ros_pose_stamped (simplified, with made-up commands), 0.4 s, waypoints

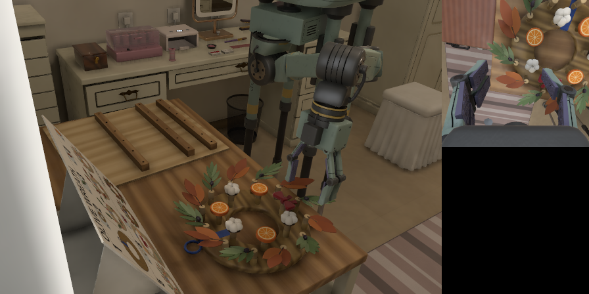R 679 435 194, 16 3 -99, -11 -99 -4, 80. Base. Camera 1293 722 672, -65 -55 -52, -67 74 5
pose: {position: {x: 0.6790, y: 0.4354, z: 0.1936}, orientation: {x: -0.995, y: 0.056, z: -0.080, w: 0.017}}
gripper: {position: 0.0804}
base: {forward: 0.0000, left: 0.0000, turn_left: 0.000}

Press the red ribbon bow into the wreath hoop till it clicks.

pose: {position: {x: 0.5817, y: 0.4047, z: 0.1986}, orientation: {x: -0.993, y: 0.116, z: -0.006, w: 0.003}}
base: {forward: -0.0002, left: -0.0002, turn_left: 0.000}
